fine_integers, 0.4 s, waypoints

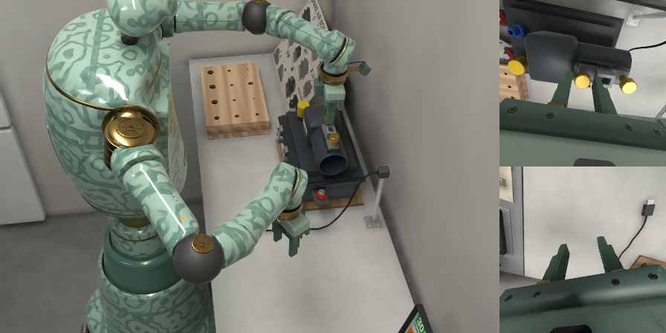R 387 -309 181, 1 -1 -100, -55 84 -1, 46. L 537 32 275, -1 0 -100, -1 -100 0, 32. Base. Camera 245 -1229 1397, 4 70 -72, 100 -7 -1
38701,-30921,18080,-8992,30030,-168,4620,53657,3150,27528,31404,-215,-167,3219,0,0,0

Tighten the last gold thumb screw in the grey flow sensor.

38698,-30897,18091,-8992,30027,-170,4620,53571,3171,27525,28625,12968,-158,3219,-8,1,1
